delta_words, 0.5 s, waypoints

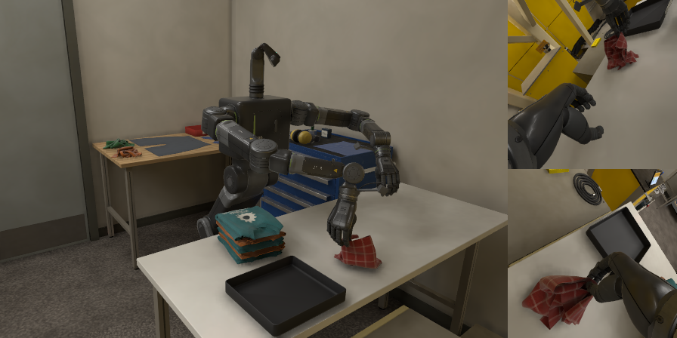R 313 577 1119, 18 95 25, -54 31 -78, 0, tips 16 45 122, 21 59 126, 4 57 125, -13 52 122, -28 54 109. L 524 519 1442, 0 100 -8, -2 8 100, 45, tips 15 -17 124, 21 -76 125, 4 -77 125, -12 -77 121, -28 -80 109. Base. Camera 1482, 0 29 96, 100 -2 0

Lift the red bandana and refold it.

R left 19 down 14 near 14 tipaway 1 cw 9 tipright 1t502513494i499486495m500495498r500500500 L right 0t500500500i500500500m500500500r500501500l500500500 B500500500
